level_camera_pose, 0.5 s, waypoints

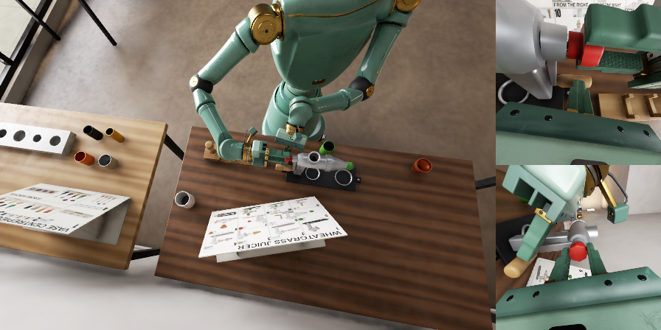R 95 789 264, 99 1 -16, 3 -99 15, 30. L 95 870 275, -25 65 -72, -94 0 33, 0. Base. Camera 949, -5 96 29, 100 5 0
R524697316599501484503401515030 L524717319475565428406500533000 B500500500

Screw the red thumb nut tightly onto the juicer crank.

R524697316599501484503401514045
